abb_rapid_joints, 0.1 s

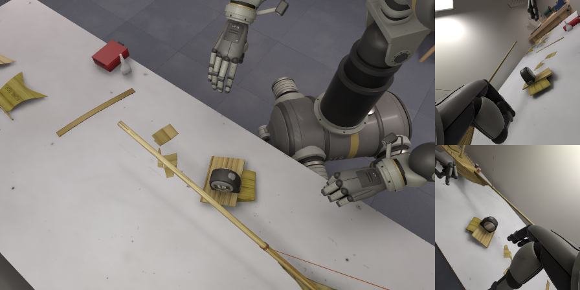R joints 83 24 -86 118 49 -61 38, 470 103 952, 3 5 -100, 50 86 5, 81, tips 13 -12 102, 18 88 105, 3 91 104, -11 91 101, -24 89 85. L joints -59 31 31 134 20 -11 24, 306 377 857, 41 1 -91, -91 -3 -41, 0, tips 18 -37 67, 15 -38 104, 5 -36 62, -8 -33 55, -18 -32 50. Torso joints 236. Camera 578 566 1466, -8 -48 -87, -99 14 1
T_ROB_R: MoveAbsJ [82.9,24.1,-86.4,117.8,48.9,-61.1,38.0], vmax, fine, tool0;
T_ROB_R: g_MoveTo 80.6;
T_ROB_R: Set_thumb [12.7,-12.4,102.4];
T_ROB_R: Set_index [17.5,87.5,104.7];
T_ROB_R: Set_middle [3.4,91.2,104.3];
T_ROB_R: Set_ring [-10.6,91.4,101.4];
T_ROB_R: Set_little [-23.6,89.1,85.0];
T_ROB_L: MoveAbsJ [-58.6,31.4,30.9,134.5,19.8,-11.1,24.1], vmax, fine, tool0;
T_ROB_L: g_MoveTo 0.0;
T_ROB_L: Set_thumb [18.1,-36.9,67.4];
T_ROB_L: Set_index [14.8,-38.1,103.8];
T_ROB_L: Set_middle [5.2,-36.2,62.1];
T_ROB_L: Set_ring [-8.4,-33.5,55.3];
T_ROB_L: Set_little [-18.4,-32.2,49.9];
Set_torso [236.2];

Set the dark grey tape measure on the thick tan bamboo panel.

Stop;
